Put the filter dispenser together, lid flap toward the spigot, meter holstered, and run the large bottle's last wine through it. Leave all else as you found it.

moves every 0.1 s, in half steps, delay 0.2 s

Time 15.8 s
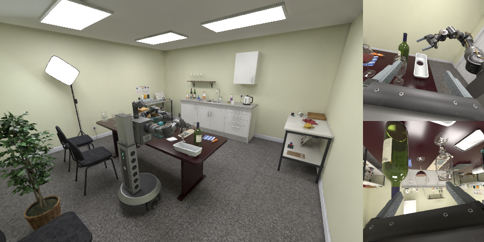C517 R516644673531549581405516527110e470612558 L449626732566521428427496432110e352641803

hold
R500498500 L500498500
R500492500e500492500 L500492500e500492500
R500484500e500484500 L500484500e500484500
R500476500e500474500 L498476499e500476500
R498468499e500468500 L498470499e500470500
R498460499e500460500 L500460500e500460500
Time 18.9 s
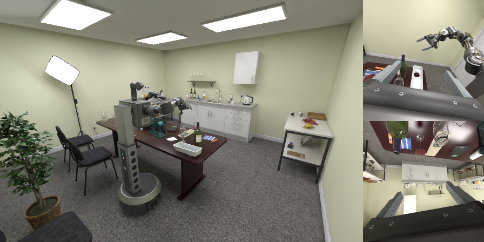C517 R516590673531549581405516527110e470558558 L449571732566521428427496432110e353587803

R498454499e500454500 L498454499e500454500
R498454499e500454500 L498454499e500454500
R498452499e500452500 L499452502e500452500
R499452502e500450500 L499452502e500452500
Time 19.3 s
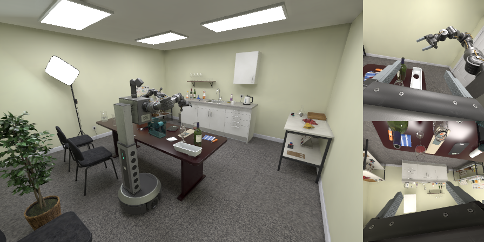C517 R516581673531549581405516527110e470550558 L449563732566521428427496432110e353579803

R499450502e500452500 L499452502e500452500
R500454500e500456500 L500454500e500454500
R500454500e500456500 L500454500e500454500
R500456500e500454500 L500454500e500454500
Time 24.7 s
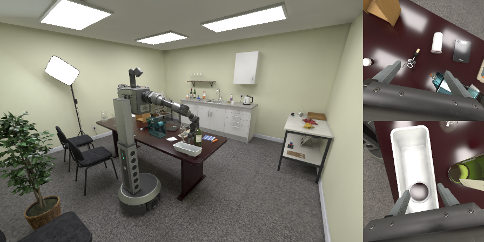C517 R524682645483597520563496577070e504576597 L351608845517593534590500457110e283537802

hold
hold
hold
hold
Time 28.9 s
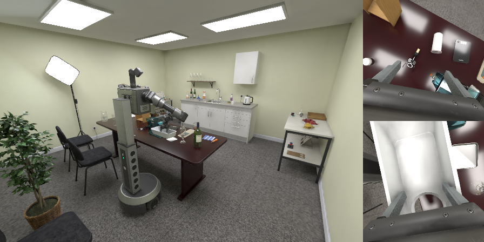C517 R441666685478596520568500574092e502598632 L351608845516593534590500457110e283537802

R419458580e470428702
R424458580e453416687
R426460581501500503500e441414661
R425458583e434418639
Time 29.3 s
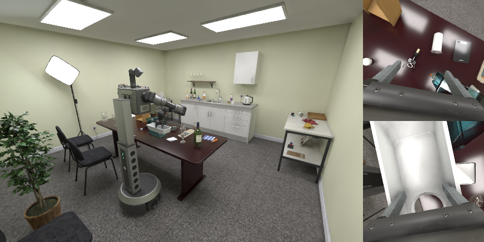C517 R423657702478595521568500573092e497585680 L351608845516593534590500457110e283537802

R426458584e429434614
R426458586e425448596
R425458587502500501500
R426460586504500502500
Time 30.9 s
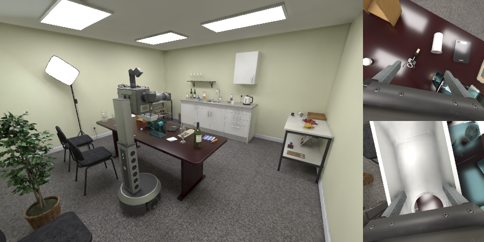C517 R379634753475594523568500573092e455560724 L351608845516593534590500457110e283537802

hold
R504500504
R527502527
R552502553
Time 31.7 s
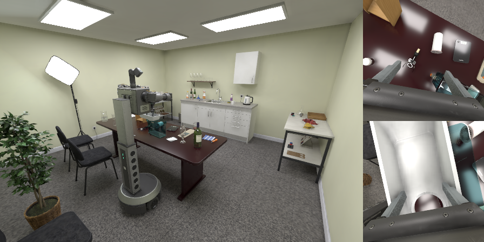C517 R387635761475594523568500573092e460560722 L351608845516593534590500457110e283537802

R562508565501500498500e508488497
R554516556
R536530536
R518544518
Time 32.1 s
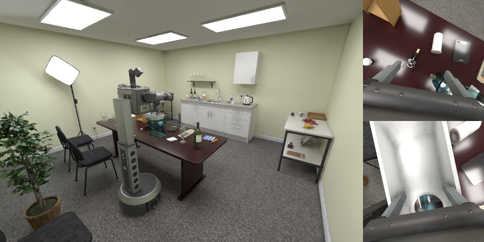C517 R401636775475594523568500573092e463558721 L351608845516593534590500457110e283537802

R504554504
R500556500
R499558497
R499554497
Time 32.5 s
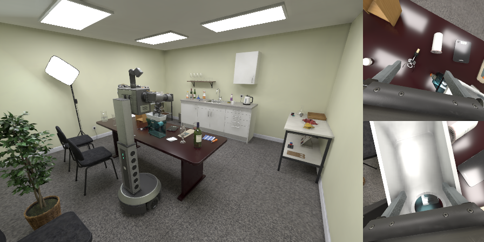C517 R406644781475594523568500573092e462563721 L351608845516593534590500457110e283537802

R501548498
R500542500
R501534498
R501526498
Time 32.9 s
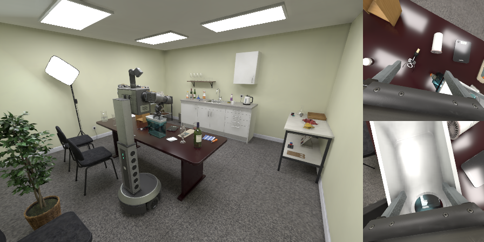C517 R405655780476594523568500573092e460570720 L351608845516593534590500457110e283537802

R501512498
hold
hold
R500498500502500501490
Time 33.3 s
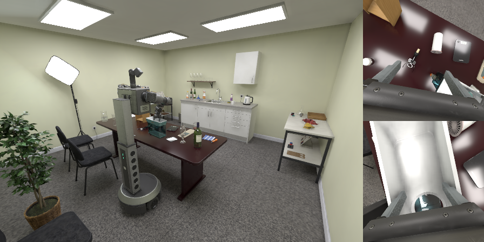C517 R406661780476594523568500573092e459574719 L351608845516593534590500457110e283537802

R500498500502500501490
R501498498500500500490
R501500498500500500488
hold
hold
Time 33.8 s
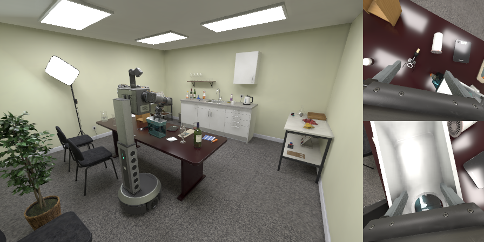C517 R406660780475594524568499573082e459574719 L351608845516593534590500457110e283537802

R501494498
R504462496e512470504
R509426491e526448502
R511404488e535434497
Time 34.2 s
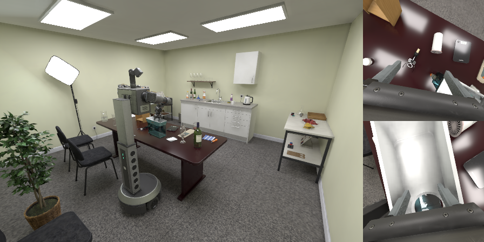C517 R405660780475594524568499573070e460574719 L351608845516593534590500457110e283537802

R510410485
R506438492
R502474496
hold
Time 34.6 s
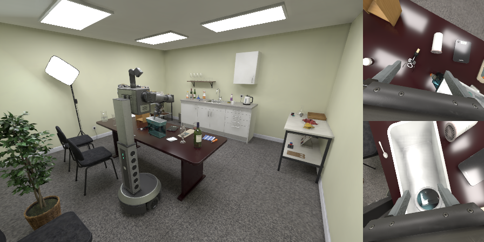C517 R407645778475594524568499573070e465563719 L351608845516593534590500457110e283537802

hold
hold
R540490478501508498500 L507532472496500503500
R578482456504516497500 L514562445494498504500
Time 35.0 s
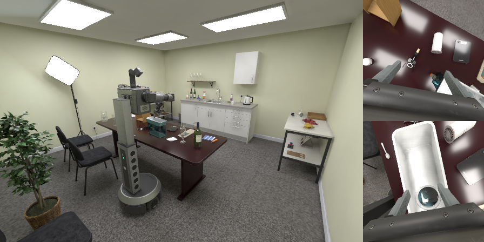C517 R407641778475594524568499573070e466561719 L351608845516593534590500457110e283537802

R607476442504520496500 L521586428491496504500
R608476440504520497500e591480434 L525582428491496504500
R607476442504520496500 L523582429491496504500
R602476444504520496500 L518578433492498503500e532528512
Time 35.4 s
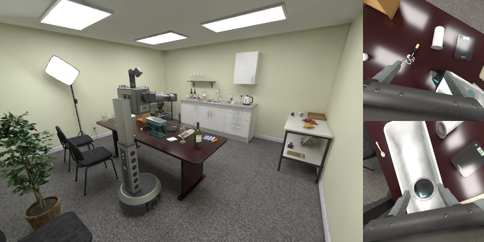C517 R422638770480594528575496566070e482559709 L353620835514594530591500459110e287542804

R599476445503520495500 L513572439492498503500e534526513
R602476444502520496500 L512564445492498503500e532524512
R605476443503520495500 L514560446492496503500
R606478441503520495500 L514554451
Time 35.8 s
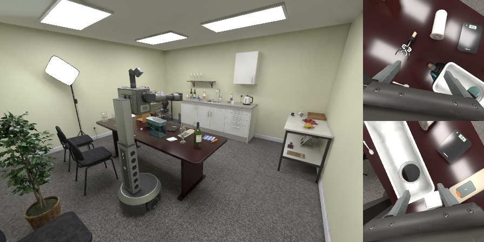C517 R439634761486593533582493556070e493556698 L357633824511596526592500460110e292546806

R603476442503520495500 L510536467497498501500
R603476442502520496500
R600476443503520495500e543474410
R600476443503520495500
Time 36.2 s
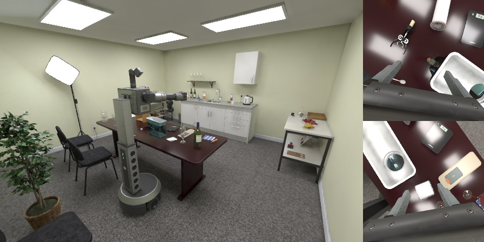C517 R462629748494593536590489543070e507552676 L359644815509597523593500462110e298552808

R603476442501522494500
R606476441501522494500
R605476443501520494500
R605476443503520495500
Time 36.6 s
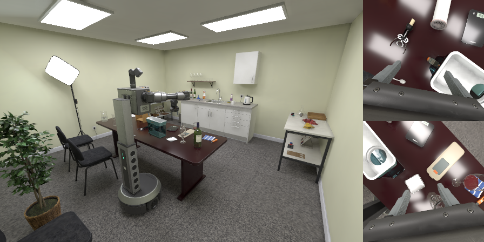C517 R480625738502592538594485531070e512549663 L359644815509597522593500462110e298552808

R603476442501520494500
R604476440501522494500e507486419
R604476440501520494500e504486421
R604476440501520494500e500484428
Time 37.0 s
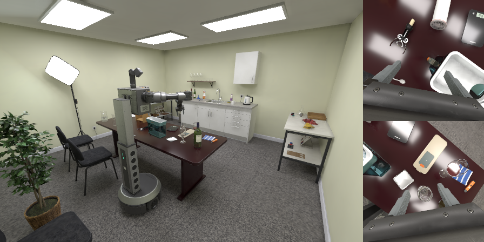C517 R503620726512592538597481516070e516546642 L359644815509597522593500462110e297552808

R603478442501520494500
R603476442501522494500
R603476442501522494500
R600476443499520493500
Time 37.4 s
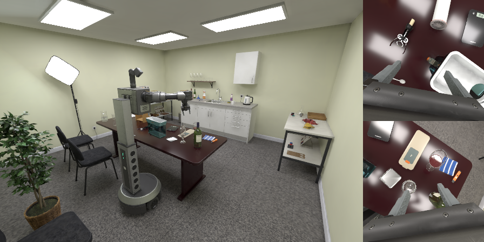C517 R520616715519591537597477505070e516544631 L359644815509597522593500462110e298552808

R595476445499518493500
R589478448498518495500
R582482454500516496500
R572484460500514496500e496492485
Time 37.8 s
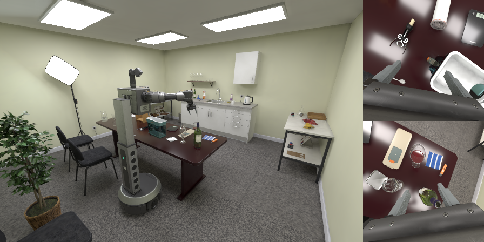C517 R540611704528590534596474492070e515544621 L359644815509597522593500462110e298552808

R545490473500510496500
R519494489
hold
hold
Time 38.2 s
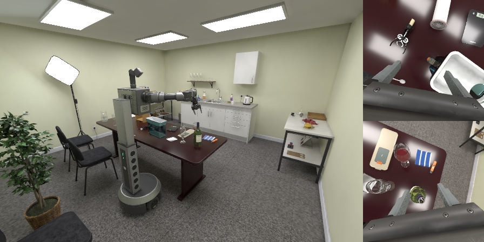C517 R554608696533589531594471482070e514543617 L359644815509597523593500462110e297552808

hold
hold
B501500500
B507500500
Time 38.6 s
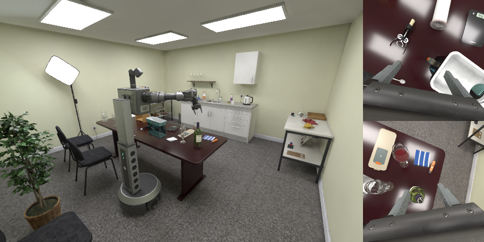C517 R554608696533589530594471482070e514543617 L359644815509597522593500462110e297552808

B519500500
B534500500
B547500500
B557500500
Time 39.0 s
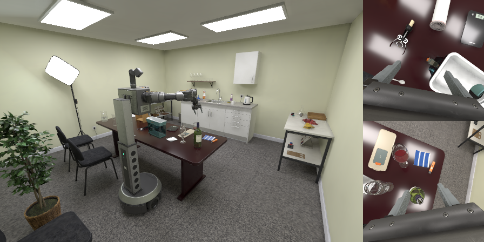C517 R555607698534589531594471482070e516543620 L360643816510597523593500462110e299552810

B563500500
B564500499
B563500499
B558500499
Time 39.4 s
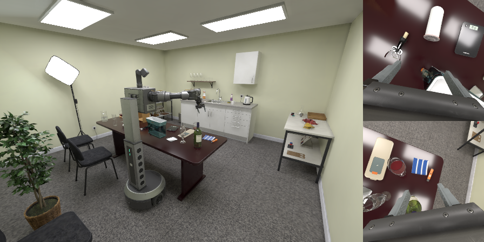C517 R569608716533589530594471482070e529543637 L374644835509597522593500462110e313552827

B549500500
B537500500
B524500500
hold
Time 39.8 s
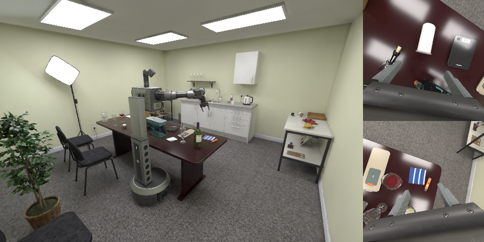C517 R584608735533589530594471482070e544543655 L389644854509597522593500462110e327552846

hold
hold
hold
hold
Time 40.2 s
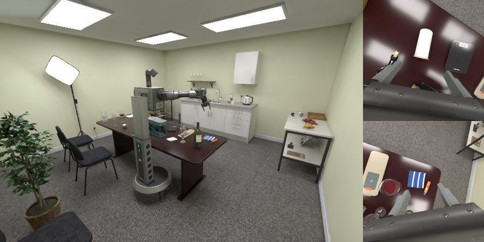C517 R587608739533589530594471482070e547543660 L393644858509597522593500462110e331552851

hold
hold
hold
hold
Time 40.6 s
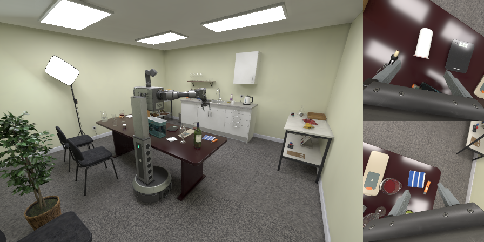C517 R587608739534589530594471482070e547543660 L392644858509597522593500462110e331552851

L496542496
L497588496
L495622497
L495618497
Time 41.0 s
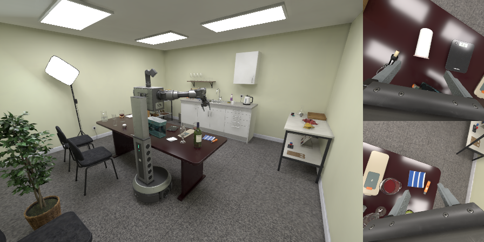C517 R587608738534589531594471482070e547543660 L392645858510597523593500462110e331553851

L493610496e513560493
L492598494
L495588493
L496580496
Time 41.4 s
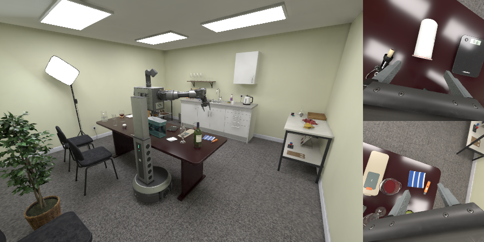C517 R587608739534589530594471482070e547543660 L391670857509597522593500462110e335569849

L498554499
hold
hold
L499498497
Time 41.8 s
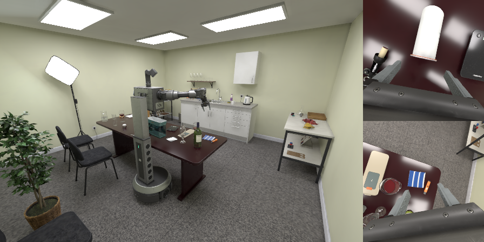C517 R587608739534589530594471482070e547543660 L390683856509597522593500462110e336576848

hold
L502514501
L503542508
L505564512
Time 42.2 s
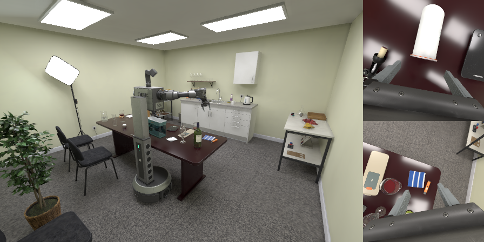C517 R587608739534589530594471482070e547543660 L390683856509597522593500462110e336576848

L505572512
L505566512
L504558509
L506550510
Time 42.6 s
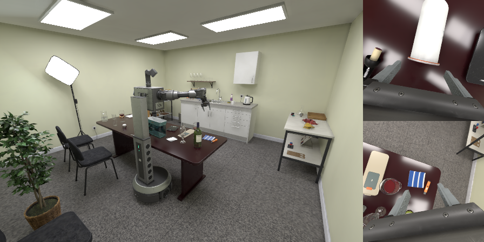C517 R587608739534589530594471482070e547543660 L391694858509597522593500462110e340582846

L504544509e527528491
L503534508
hold
L499504502
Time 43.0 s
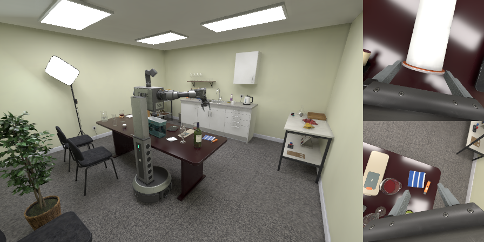C517 R587608739534589530594471482070e547543660 L392704860509597522593500462110e344589844

L498500499500498500500
L498500499500498500496
hold
hold
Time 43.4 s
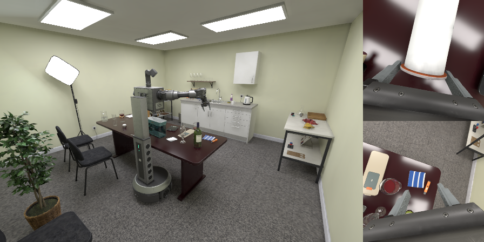C517 R587608739534589530594471482070e547543660 L392707860509597522593500463110e346590843

L500500500500500500496
hold
L500500500500500500496
hold
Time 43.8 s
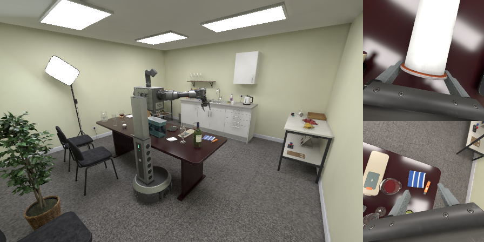C517 R587608739534589530594471482070e547543660 L393707860509597522593500463102e346590843

L500500500500500500496
hold
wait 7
L505468516
L511436532500502500500
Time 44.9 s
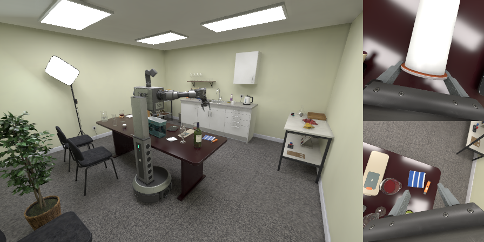C517 R587608739534589530594471482070e547543660 L392707860509597522593500463100e346590843

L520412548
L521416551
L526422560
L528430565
